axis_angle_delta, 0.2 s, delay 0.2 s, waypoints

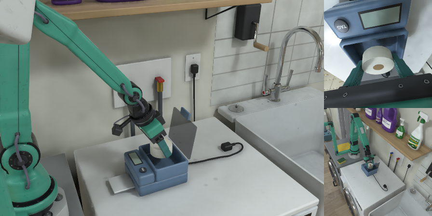R 381 21 958, 42 2 -91, -6 100 0, 66. Camera 56 -704 1498, 37 81 -46, 91 -41 -1

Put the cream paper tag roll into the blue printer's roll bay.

position: 0.4 0.0 -3.5; rotation: -0.43 -0.06 0.90 0.4; gripper: 5.6
